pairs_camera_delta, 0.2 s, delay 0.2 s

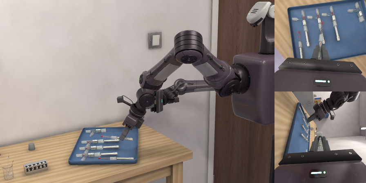R 35 66 1655, -65 21 -73, -3 -97 -25, 15. L -62 193 1482, -46 82 34, 26 -24 93, 10. Camera 633, -3 -97 -25

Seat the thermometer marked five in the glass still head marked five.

R: position x=+0 y=+0 z=+0 rotation rx=+0.1 ry=+0.0 rz=+0.1 grip=-15 | L: position x=-1 y=-21 z=+4 rotation rx=+0.7 ry=+25.6 rz=+6.3 grip=-10
